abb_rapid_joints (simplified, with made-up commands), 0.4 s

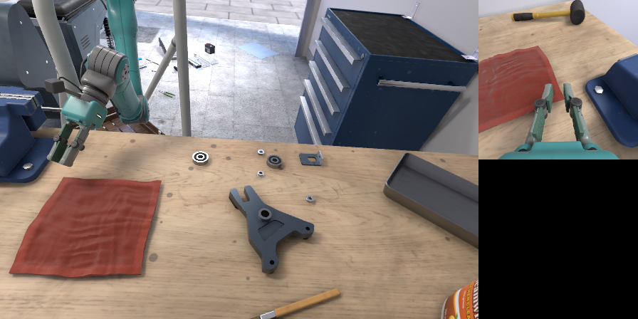R joints 32 32 112 -28 -91 -161, 842 -460 1071, 35 -76 -54, -91 -42 0, 19. Camera 1384 -525 1491, -46 57 -68, 72 69 9
MoveAbsJ [31.5,32.2,111.5,-27.9,-91.4,-160.7], v10, fine, tool0;
g_MoveTo 19.4;

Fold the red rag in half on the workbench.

MoveAbsJ [31.8,30.6,110.4,-28.2,-88.6,-159.2], v50, fine, tool0;
